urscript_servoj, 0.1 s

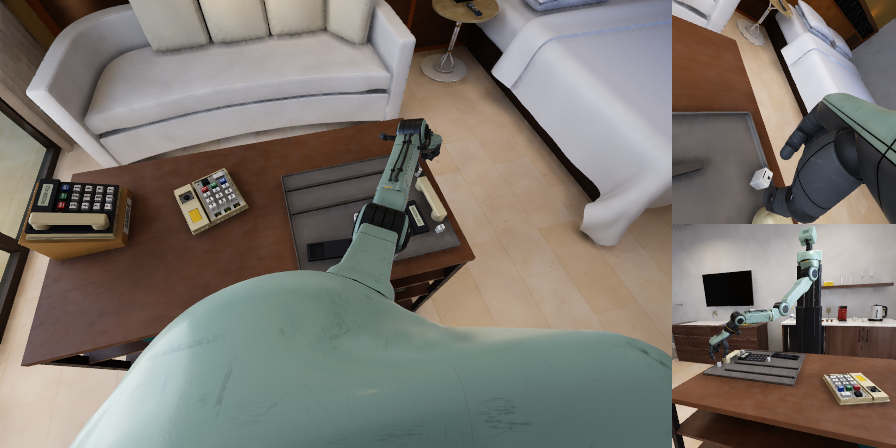R joints 40 44 46 -21 -55 19, 635 -541 871, -12 -12 -99, 56 -83 4, 23, tips 19 26 148, 20 85 150, 8 52 89, -13 48 80. Torso joints 683. Base. Head -20 60. Camera 92 -24 1646, 46 -17 -87, -35 -94 0
servoj([0.7020, 0.7727, 0.7998, -0.3733, -0.9657, 0.3379])
rq_move(204)
set_thumb([0.019, 0.026, 0.148])
set_index([0.020, 0.085, 0.150])
set_middle([0.008, 0.052, 0.089])
set_ring([-0.013, 0.048, 0.080])
set_torso([0.683])
set_base([0.000, 0.000, 0.0000])
set_head([-0.3531, 1.0550])

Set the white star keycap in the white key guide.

servoj([0.7003, 0.7787, 0.7566, -0.3927, -0.9255, 0.3654])
set_index([0.019, 0.085, 0.149])
